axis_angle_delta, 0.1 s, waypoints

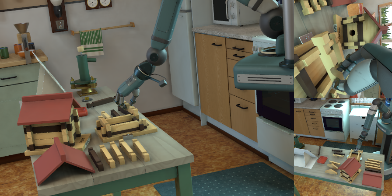R 601 220 107, 45 -32 -83, 49 87 -7, 12, tips 15 33 124, 24 60 125, 6 59 126. Base. Camera -542 1465 550, 62 -74 -24, -78 -62 -11

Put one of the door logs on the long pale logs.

position: 0.4 -3.7 -2.6; rotation: -0.15 -0.02 -0.99 3.6; gripper: 0.0; thumb: 0.1 1.1 -0.3; index: -0.1 -0.5 -0.2; middle: 0.0 -0.5 -0.2
base: 0.0 0.0 0.0
